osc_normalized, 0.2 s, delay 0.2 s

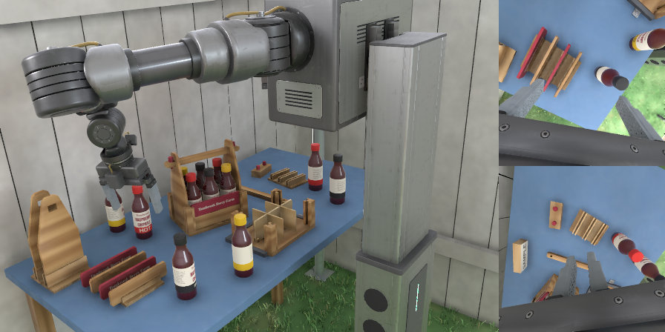R 501 -340 282, 0 0 -100, -84 -55 0, 18. L 349 413 244, -2 -19 -98, -95 -31 8, 110. Base. Camera -541 1003 741, 62 -69 -37, -76 -65 -5

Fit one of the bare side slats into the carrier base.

[0.000, 0.000, 0.000, 0.000, 0.000, 0.000, 0.68, 0.031, 0.027, -0.001, 0.084, -0.021, -0.142, -1.00, 0.000, 0.000, 0.000]
